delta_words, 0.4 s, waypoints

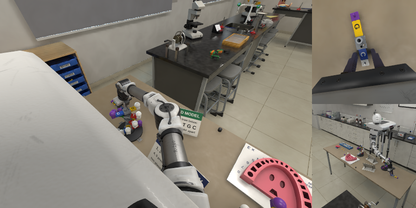R -230 644 659, -27 94 21, 67 2 74, 40. Base. Head 44 43. Camera 661, 0 68 73, 100 0 0

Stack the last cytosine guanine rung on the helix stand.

R right 0 close 40 B500500500
